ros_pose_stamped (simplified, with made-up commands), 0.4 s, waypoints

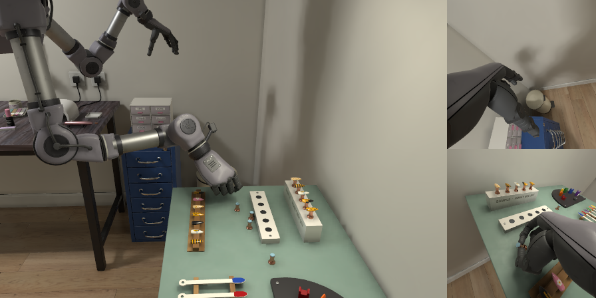R 462 -448 824, 36 13 -93, 20 -98 -6, 0, tips 15 35 108, 21 54 109, 5 43 68, -12 41 60, -27 39 55. L 523 215 1116, 0 0 -100, -100 0 0, 96, tips 15 12 123, 26 -105 124, 5 -106 125, -16 -106 122, -40 -102 103. Base. Camera 36 -1140 1331, 46 78 -42, 87 -50 2
right_pose: {position: {x: 0.4620, y: -0.4485, z: 0.8244}, orientation: {x: -0.977, y: -0.092, z: -0.186, w: 0.047}}
right_gripper: {position: 0.0000}
right_thumb: {thumb_x: 0.0148, thumb_y: 0.0348, thumb_z: 0.1080}
right_index: {index_x: 0.0215, index_y: 0.0538, index_z: 0.1093}
right_middle: {middle_x: 0.0050, middle_y: 0.0435, middle_z: 0.0680}
right_ring: {ring_x: -0.0115, ring_y: 0.0414, ring_z: 0.0605}
right_little: {little_x: -0.0273, little_y: 0.0385, little_z: 0.0546}
left_pose: {position: {x: 0.5226, y: 0.2150, z: 1.1155}, orientation: {x: 0.707, y: -0.707, z: 0.000, w: 0.000}}
left_gripper: {position: 0.0960}
left_thumb: {thumb_x: 0.0150, thumb_y: 0.0120, thumb_z: 0.1231}
left_index: {index_x: 0.0259, index_y: -0.1054, index_z: 0.1244}
left_middle: {middle_x: 0.0050, middle_y: -0.1062, middle_z: 0.1253}
left_ring: {ring_x: -0.0161, ring_y: -0.1064, ring_z: 0.1217}
left_little: {little_x: -0.0397, little_y: -0.1020, little_z: 0.1032}
base: {forward: 0.0000, left: 0.0000, turn_left: 0.000}

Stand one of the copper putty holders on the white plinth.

right_pose: {position: {x: 0.4667, y: -0.4469, z: 0.8182}, orientation: {x: -0.949, y: -0.078, z: -0.294, w: 0.087}}
right_gripper: {position: 0.0006}
right_thumb: {thumb_x: 0.0162, thumb_y: 0.0375, thumb_z: 0.1075}
right_index: {index_x: 0.0215, index_y: 0.0515, index_z: 0.1077}
right_middle: {middle_x: 0.0050, middle_y: 0.0435, middle_z: 0.0682}
right_ring: {ring_x: -0.0114, ring_y: 0.0407, ring_z: 0.0602}
right_little: {little_x: -0.0271, little_y: 0.0386, little_z: 0.0545}
left_pose: {position: {x: 0.5226, y: 0.2150, z: 1.1154}, orientation: {x: 0.707, y: -0.707, z: 0.000, w: 0.000}}
base: {forward: -0.0001, left: 0.0002, turn_left: 0.000}
